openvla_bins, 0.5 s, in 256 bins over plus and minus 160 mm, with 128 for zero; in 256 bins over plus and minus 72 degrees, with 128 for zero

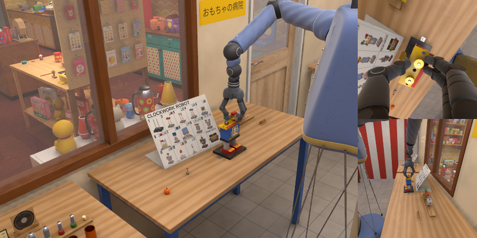R 291 -9 1883, 4 90 43, 92 13 -38, 30, tips 0 -27 176, 15 25 178, -15 26 178. Base. Camera 1000, -5 -91 -42

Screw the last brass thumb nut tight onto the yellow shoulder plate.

128 129 127 124 46 90 50 128 128 128 128 128 128 128 128 128 128 128 128
